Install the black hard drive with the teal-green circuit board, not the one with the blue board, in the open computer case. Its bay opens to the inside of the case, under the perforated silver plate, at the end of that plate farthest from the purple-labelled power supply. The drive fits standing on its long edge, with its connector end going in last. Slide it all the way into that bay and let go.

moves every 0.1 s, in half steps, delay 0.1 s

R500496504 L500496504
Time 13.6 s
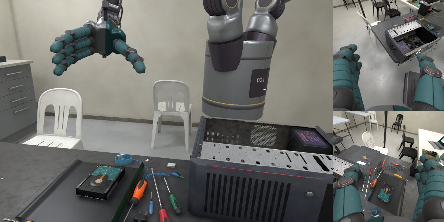C518 R451524428512539408402489483202t500381732i537616735m500616735r463616735e483388497 L687528455445554436424500566202t500620732i537383734m500383734r463383734e722384564

Ri500504499r500504499
Ri500517493r500517493
Ri500528487r500528487
Ri500537478r500537478
Ri500527482r500527482
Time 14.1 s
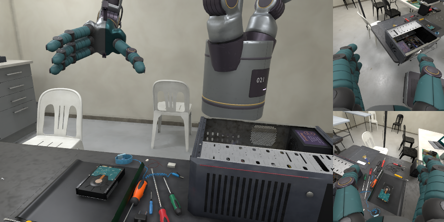C518 R450524428512539409402489483202t500381732i537633728m500616735r463633728e483387497 L687528455445554436424500566202t500620732i537383734m500383734r463383734e722384564

Ri500518486r500518486
Ri500510492r500510492
hold
Rt500501500
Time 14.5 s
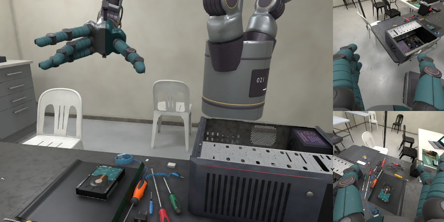C518 R450524428511539409402489483202t500380732i537662709m500616735r463662709e483387497 L687528455445554436424500566202t500620732i537383734m500383734r463383734e722384564

R500500502500498500500t500506500m500494500
R498508502502496502500t500512500m500489500
R496520500504490504500t500511500m500489500 L500498502
R492532498508486506500t500509499m500489499
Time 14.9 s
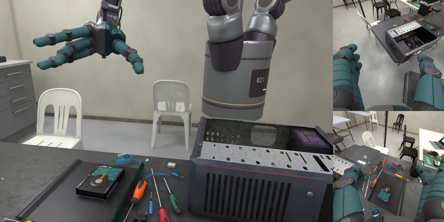C518 R450525428513539409402489482195t500387732i537665706m500610735r463665706e483388497 L687528455445554436424500566202t500620732i537383734m500383734r463383734e722384564

R490546497511480509500t500507499m500496499
R486556497515476511500t500506500m500496500
R486566497517474513500t500498501i500499501m500495501r500499501
R486570495517472515500t500504502i500496504m500483502r500496504
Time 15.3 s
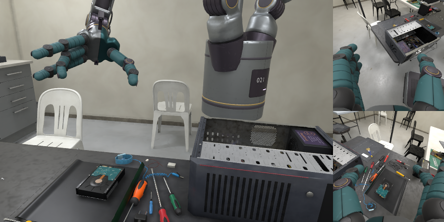C518 R448537427525548416408485463174t500398732i537665706m500600735r463665706e478398491 L687529455445554437424500566202t500620732i537383734m500383734r463383734e722384564

R486572493517472515500t500502500i500499500m500499500r500499500
R484572493519472515500t500506500i500499500m500496500r500499500
R486572493519472515500t500501499i500503497m500508499r500503497
R488572493519472517500t500500499
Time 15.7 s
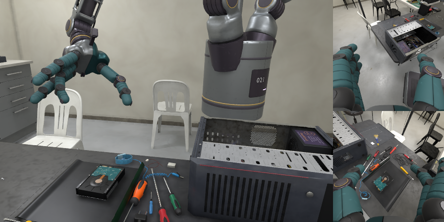C518 R446554426539561430421483441164t500400733i537662708m500592735r463662708e474410484 L687529455445554436424500565202t500620732i537383734m500383734r463383734e722384564

R486572493519474517500
R487572491517474517500
R487572491517472517500
R487572491517472517500
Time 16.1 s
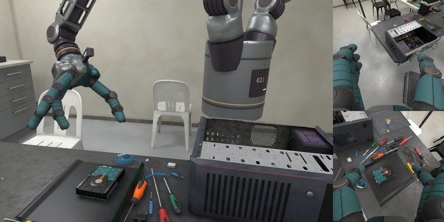C518 R443571425546572449438484423169t500400732i537665706m500597735r463665706e474423475 L687529455445554436424500565202t500620732i537383734m500383734r463383734e722384564

R489572491517474517500
R494572492515476517500
R498568492513478515500
R502566494513480513500
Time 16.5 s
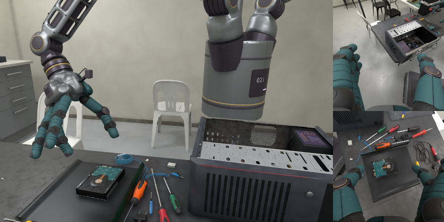C518 R441588423548582468458490410170t500400732i537665706m500597735r463665706e475437468 L687529455445554436424500565202t500620732i537383734m500383734r463383734e722384564

R508564494511482513500
R510562493509486512500e524548465
R512552495507488510500
R510542497504490508500
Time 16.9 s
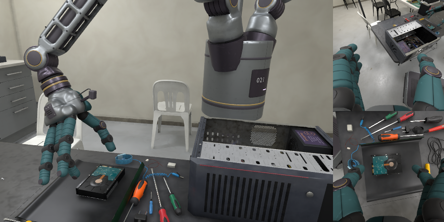C518 R442600422546586480470494405170t500400732i537665706m500597735r463665706e478446462 L687529455445554436424500565202t500620732i537383734m500383734r463383734e722384564

R506528500502494508500
R504516502502496506500
R504506502
hold
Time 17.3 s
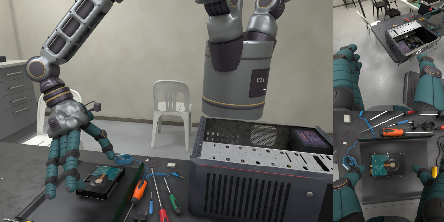C518 R443608422544589486476497403170t500400732i537665706m500597735r463665706e480451459 L687529455445554436424500565202t500620732i537383734m500383734r463383734e722384564

hold
R500496502
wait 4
R500494504
R500492506
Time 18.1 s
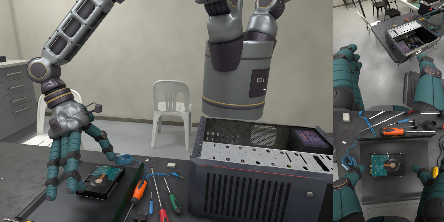C518 R443609422543589486476497403170t500400732i537665706m500597735r463665706e480451459 L687529455445554436424500566202t500620732i537383734m500383734r463383734e722384564

hold
hold
hold
R502502504t500502500
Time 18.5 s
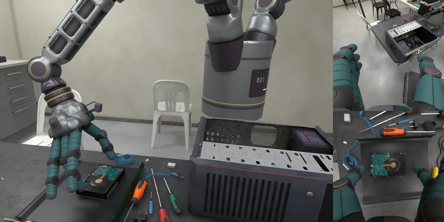C518 R443608422543589486476496403170t500400732i537665706m500597735r463665706e480451459 L687529455445554436424500566202t500620732i537383734m500383734r463383734e722384564

R502510504t500506501i500497503m500494501r500497503
R502518506t500503500i500500501m500499500r500500501
R500524504t500503500m500496500
R500526504t500503501i500498501m500493501r500498501
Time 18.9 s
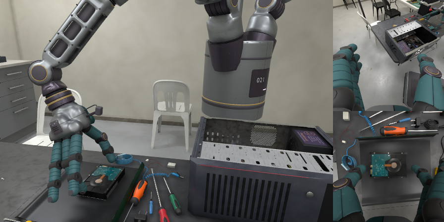C518 R444612423544589486476497403163t500403732i537664707m500595735r463664707e480453459 L687529455445554436424500566202t500620732i537383734m500383734r463383734e722384564

R500524504t500512502i500494505m500481502r500494505
R500518504t500499500i500502498m500501500r500502498
R500510502t500505500i500504496m500494500r500504496
R502506502t500497498i500508493m500506498r500508492
